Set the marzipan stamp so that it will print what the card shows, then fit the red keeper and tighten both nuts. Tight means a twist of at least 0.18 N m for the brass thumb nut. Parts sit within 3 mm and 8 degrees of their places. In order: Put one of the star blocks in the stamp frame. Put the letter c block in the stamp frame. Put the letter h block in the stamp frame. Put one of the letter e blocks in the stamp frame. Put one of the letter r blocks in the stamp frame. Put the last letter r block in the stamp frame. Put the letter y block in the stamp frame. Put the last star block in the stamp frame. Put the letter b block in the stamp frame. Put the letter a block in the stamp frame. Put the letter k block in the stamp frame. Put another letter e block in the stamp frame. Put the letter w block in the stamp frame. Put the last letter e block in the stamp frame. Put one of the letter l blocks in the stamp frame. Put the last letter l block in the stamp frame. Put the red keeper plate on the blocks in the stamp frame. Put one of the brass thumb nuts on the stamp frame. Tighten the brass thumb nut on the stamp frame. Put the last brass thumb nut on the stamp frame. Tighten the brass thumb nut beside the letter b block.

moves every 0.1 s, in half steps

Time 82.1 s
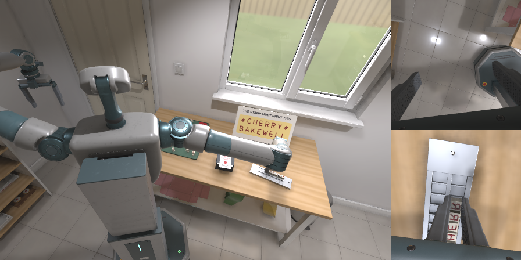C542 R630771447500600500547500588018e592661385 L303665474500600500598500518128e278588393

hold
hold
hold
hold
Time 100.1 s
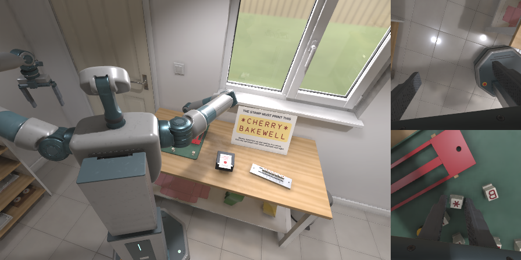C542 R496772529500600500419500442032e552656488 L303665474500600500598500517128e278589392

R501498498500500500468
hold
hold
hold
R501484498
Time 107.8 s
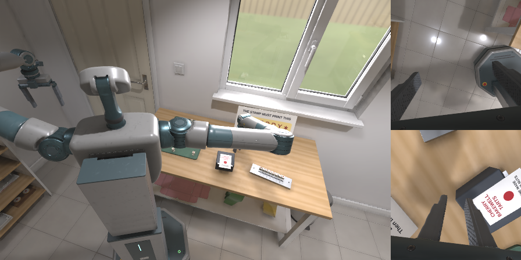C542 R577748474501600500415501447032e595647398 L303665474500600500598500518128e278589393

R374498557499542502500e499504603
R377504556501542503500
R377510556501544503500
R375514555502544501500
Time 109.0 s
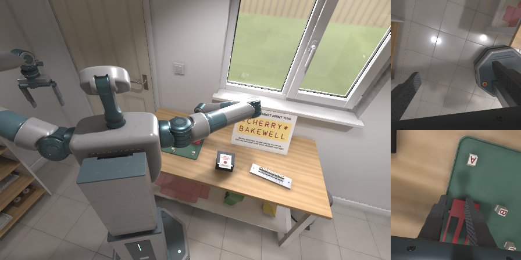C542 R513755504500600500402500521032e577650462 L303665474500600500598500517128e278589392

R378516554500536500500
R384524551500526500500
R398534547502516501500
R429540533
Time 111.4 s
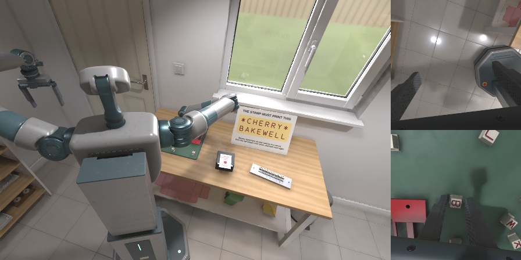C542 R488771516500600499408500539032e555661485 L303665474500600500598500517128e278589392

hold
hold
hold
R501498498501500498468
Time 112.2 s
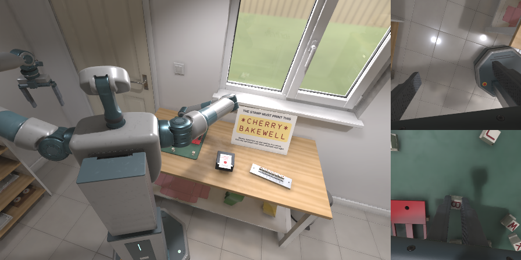C542 R488772516500600500408501539018e555661485 L303665474500600500598500518128e278589392

R501462498
R515434492
R540416478499498502500
R574416461499494502500e576452435
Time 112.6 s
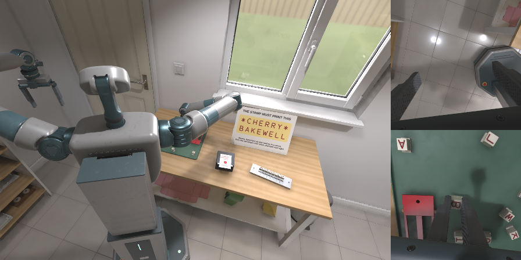C542 R492761514500600500408500539018e559657483 L303665474500600500598500517128e278589392

R598430449500486500500e587452417
R613446441500478500500
R619458437498470499500
R620462436498466499500
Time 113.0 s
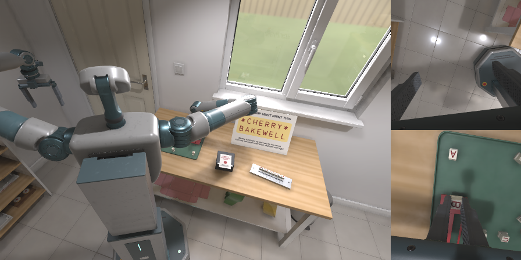C542 R511752504500600500403500526018e575650466 L303665474500600500598500518128e278589392

R620466436498464499500
R621470434500464500500
R623474435500464500500
R622478432500464500500
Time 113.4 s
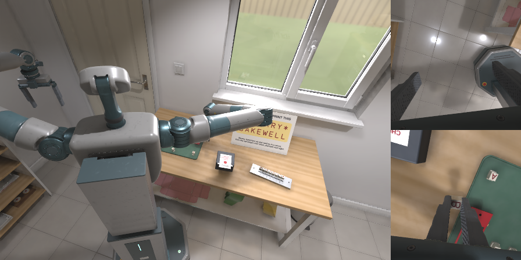C542 R532747494499600500400499505018e588648442 L303665474500600500598500518128e278589392

R622482432499464497500
R622486432499464497500
R623492430499464497500e521508362
R623494430500464500500e514508366
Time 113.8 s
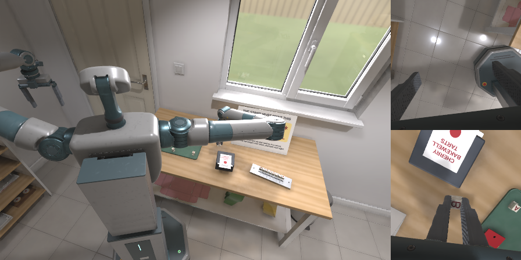C542 R553745482500600500401500483018e594647417 L303665474500600500598500518128e278589392

R621498429500464500500e507506371
R621500429500464500500e500502386
R621500429501464498500
R623502430501464498500
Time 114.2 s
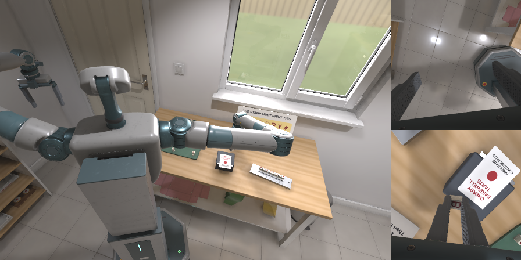C542 R574745470499600500407499463018e595648396 L303665474500600500598500518128e278589393

R623502430499464497500
R623504430499464497500e488496427
R621506429499464497500e487498433
R621508429500464500500e487500437
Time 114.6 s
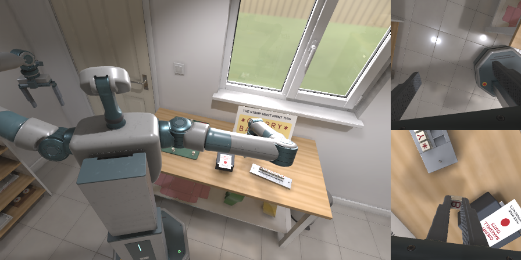C542 R592746460500600500416500446018e593647381 L303665474500600500598500518128e278589393

R621510429500464500500e488498449
R621514429500464500500e490498461
R620516431501464498500e490502470
R620520431499462497500e493506478
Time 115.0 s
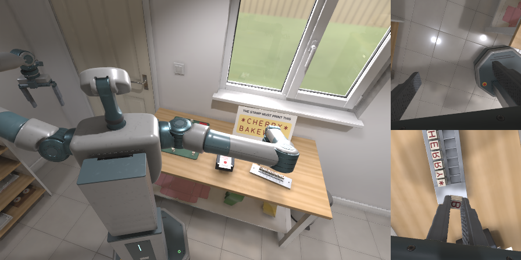C542 R613748448499600500429499429018e591647374 L303665474500600500598500518128e279589393

R620520431499464497500e497512492
R620526428499464497500e497516496
R620522431501466498500e500524504
R615530433501472498500e502530514
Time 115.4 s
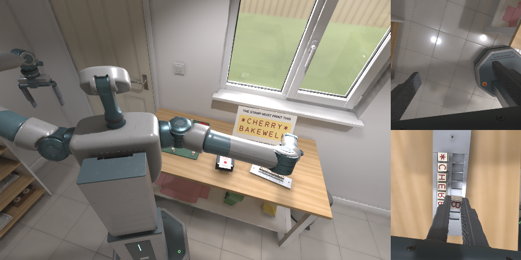C542 R636753435499600500448499415018e591650373 L303665474500600500598500517128e278588393

R607540440501482498500
R584546451499490497500
R554546469
R526534484
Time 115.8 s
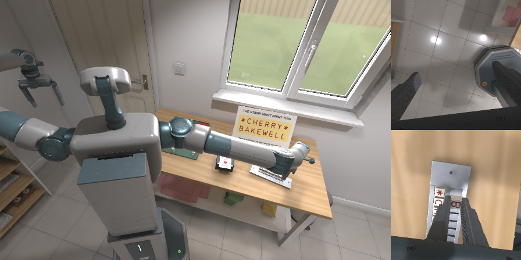C542 R650761428499600500453499412018e591656378 L304665474500600500598500518128e278589393

R508518493
hold
hold
R498498499
hold
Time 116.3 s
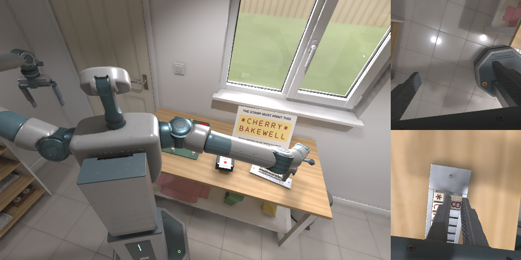C542 R651763427500600500453500412018e592658379 L303665474500600500598500518128e278589393

R498506499
R496518498
R496528498
R498528499
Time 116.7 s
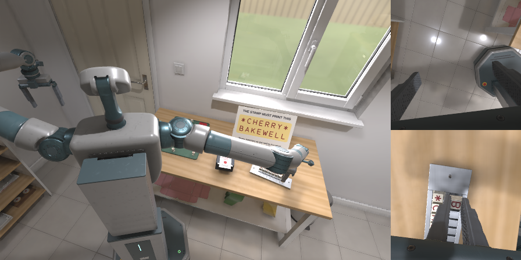C542 R650765427500600499453499412018e592659381 L303665474500600500598500518128e278589393

R498524499
R498518499
R499514497
R499512497
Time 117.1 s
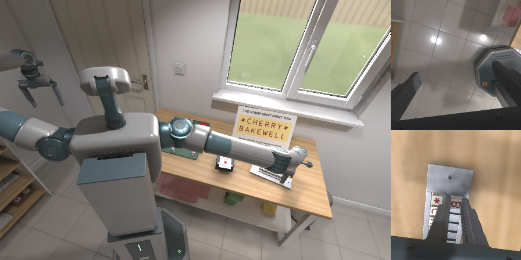C542 R650769427500600499453499412018e592661382 L303665474500600500598500517128e278589393

R501510498
hold
hold
hold
hold
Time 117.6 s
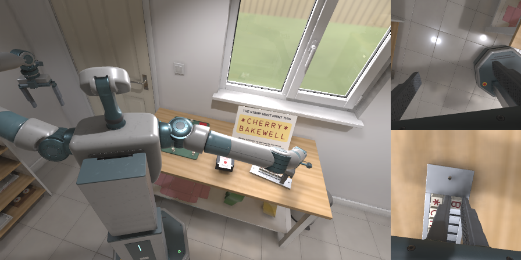C542 R650771427500600499453500412018e592662383 L303665474500600500598500518128e278589393

R499502497503500499510
R499502497503500499506
hold
R500498500500500500500
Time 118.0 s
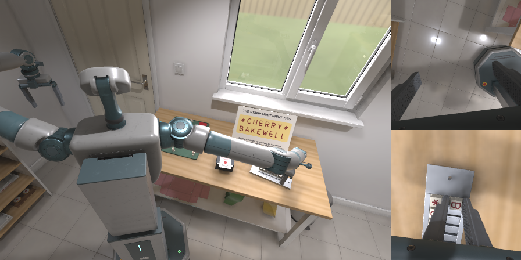C542 R650771427500600501453501412024e592662382 L303665474500600500598500518128e278589393

R498484499e500498496
R496462500e500482487
R475444505e498468468
R446432517
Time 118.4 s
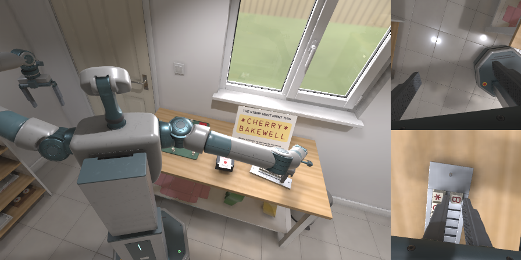C542 R648765428500600500453500412024e591659380 L304665474500600500598500518128e278589393

R412436532
R391446541500498500500
R382460547500496500508e495462470
R377468547499494502500e493472474
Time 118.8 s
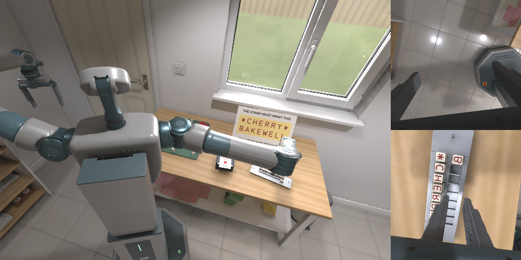C542 R631756435501600500454500411032e590650372 L303665474500600500598500518128e279589393

R377472547501494503500e497478485
R375472546e497484492
R375476546501496503500e502484501
R374476548501494503500e503490508
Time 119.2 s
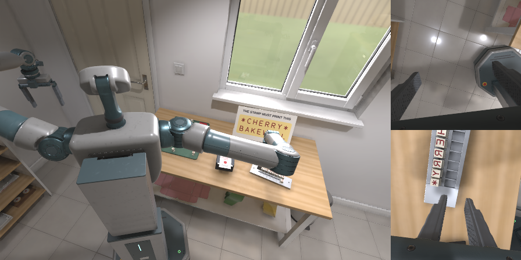C542 R610752444501600500457501410032e590647370 L303665474500600500598500518128e278588393

R373482547e507494522
R374480546499494502500e508498524
R374486546499494502500e511500539
R374488546e513502545
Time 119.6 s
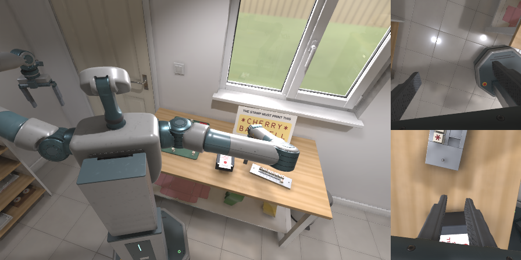C542 R588749452501600500460500408032e591646374 L303665474500600500598500518128e278589393

R374490546501494503500e514504556
R374492546e515504568
R375494546502494501500e514510579
R375496546500494500500e514512592
